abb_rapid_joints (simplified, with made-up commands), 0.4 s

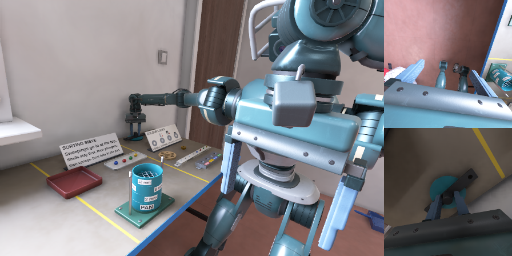R joints 110 117 -111 50 -95 83 -134, 44 -790 35, 0 1 -100, 94 -35 -1, 31. L joints 116 36 -95 94 -68 98 -121, 457 150 291, 0 0 -100, 0 -100 0, 110. Torso joints 309. Base. Camera 685 210 439, -72 -63 -28, -67 73 10
T_ROB_R: MoveAbsJ [110.3,116.8,-110.9,49.9,-95.3,82.7,-134.3], v10, fine, tool0;
T_ROB_R: g_MoveTo 30.8;
T_ROB_L: MoveAbsJ [116.0,35.7,-95.5,93.8,-68.3,98.3,-121.3], v10, fine, tool0;
T_ROB_L: g_MoveTo 110.0;
Set_torso [309.1];
Set_base [0.0,0.0,0.0];

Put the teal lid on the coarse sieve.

T_ROB_R: g_MoveTo 15.2;
Set_base [-0.2,0.0,0.0];
